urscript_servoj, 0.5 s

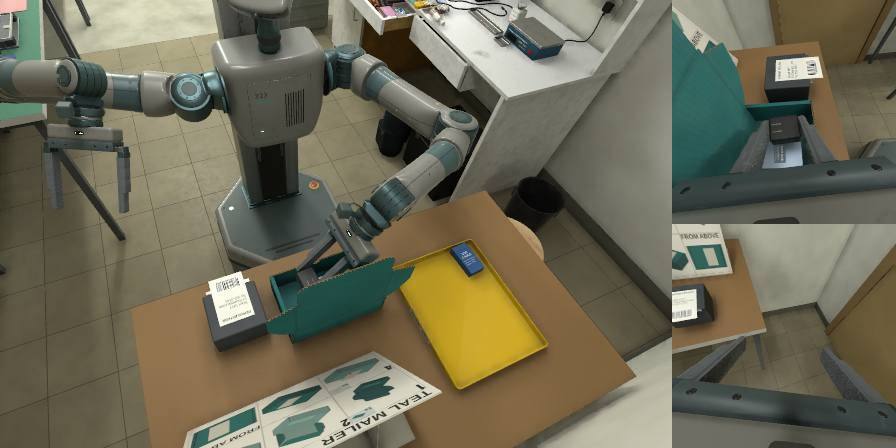R joints 60 108 -19 143 -90 90 65, 380 -514 199, 62 -29 -73, -41 -91 1, 128. L joints 96 19 -83 82 -68 58 -24, 674 -122 112, 6 -70 -71, -100 -9 0, 49. Torso joints 473. Base. Camera 1040 -271 897, -50 28 -82, 39 92 7
servoj([1.0501, 1.8774, -0.3339, 2.4892, -1.5741, 1.5723, 1.1318]) # right
rq_move(0) # right
servoj([1.6810, 0.3256, -1.4490, 1.4380, -1.1895, 1.0087, -0.4186]) # left
rq_move(157) # left
set_torso([0.473])
set_base([0.000, 0.000, 0.0000])

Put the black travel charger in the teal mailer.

servoj([1.0507, 1.8773, -0.3335, 2.4895, -1.5729, 1.5718, 1.1317]) # right
servoj([1.6616, 0.2402, -1.4229, 1.3385, -1.1557, 1.0524, -0.5284]) # left
rq_move(181) # left
set_base([0.000, 0.000, 0.0003])
